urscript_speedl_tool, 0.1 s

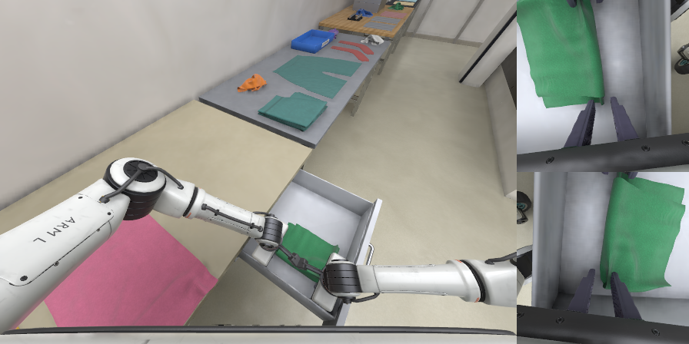R 203 702 121, 10 98 14, 55 -17 82, 30. L 51 702 222, 10 98 14, -55 17 -82, 30. Base. Head 0 50. Camera 1373, 0 77 64, 100 0 0

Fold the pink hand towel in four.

speedl(in_tool([0.001, -0.034, -0.043, 0.11, -0.07, -0.02]), a=5) # right
rq_move(195) # right
speedl(in_tool([0.003, 0.028, -0.059, -0.11, 0.07, -0.02]), a=5) # left
rq_move(194) # left
set_base([0.000, 0.000, 0.00])
set_head([0.00, 0.00])
